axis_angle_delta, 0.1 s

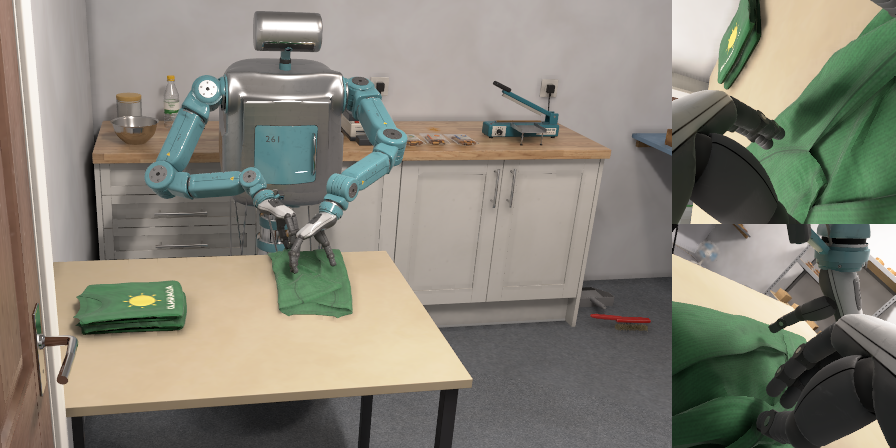R 488 -38 35, 37 17 -91, 83 39 41, 14, tips 15 33 124, 21 61 126, 4 61 125. L 649 -2 38, 34 8 -94, -31 95 -3, 96, tips 15 12 123, 21 -104 125, 4 -106 125. Base. Camera 2483 -382 856, -91 22 -35, 21 98 5

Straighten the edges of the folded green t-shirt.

right position: 0.0 0.0 0.0; gripper: 1.4; thumb: 0.0 0.0 0.0; index: 0.0 0.0 0.0; middle: 0.0 0.0 0.0
left position: -0.3 -0.1 -1.1; rotation: 0.08 0.06 -1.00 0.3; thumb: 0.0 0.1 0.0; index: 0.0 -0.2 0.0; middle: 0.0 0.0 0.0
base: 0.0 0.0 0.0
